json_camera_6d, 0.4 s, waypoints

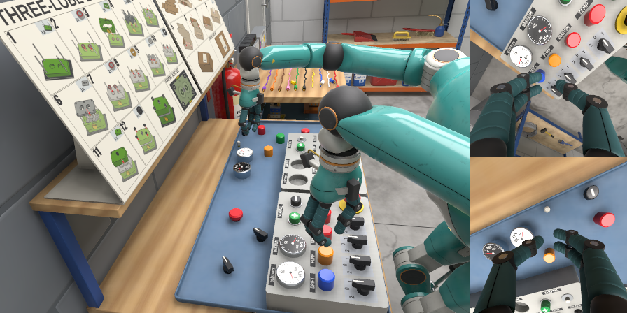R 47 -94 1118, 0 84 55, 52 -47 71, 15, tips 0 -17 146, 12 15 146, -12 15 146. L 171 133 596, 7 84 54, 89 -30 35, 21, tips 0 20 145, 12 -18 147, -12 -19 147. Base. Camera 1435, -8 -84 -54
{"right": {"position": [0.047, -0.094, 1.118], "rotation": [-0.853, -0.285, 0.437, 0.522, -0.469, 0.712], "gripper": 0.015, "thumb": [0.000, -0.017, 0.146], "index": [0.012, 0.015, 0.146], "middle": [-0.012, 0.015, 0.146]}, "left": {"position": [0.171, 0.133, 0.596], "rotation": [-0.452, -0.453, 0.769, 0.889, -0.300, 0.345], "gripper": 0.021, "thumb": [0.000, 0.020, 0.145], "index": [0.012, -0.018, 0.147], "middle": [-0.012, -0.019, 0.147]}, "base": [0.000, 0.000, 0.000]}

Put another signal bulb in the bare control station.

{"right": {"position": [0.008, -0.077, 1.150], "rotation": [-0.854, -0.306, 0.421, 0.520, -0.468, 0.714], "gripper": 0.014, "thumb": [0.000, -0.017, 0.146], "index": [0.012, 0.015, 0.146], "middle": [-0.012, 0.015, 0.147]}, "left": {"position": [0.172, 0.133, 0.596], "rotation": [-0.451, -0.453, 0.769, 0.889, -0.301, 0.345], "gripper": 0.021, "thumb": [0.000, 0.019, 0.146], "index": [0.012, -0.019, 0.147], "middle": [-0.012, -0.018, 0.147]}, "base": [0.000, 0.000, 0.000]}
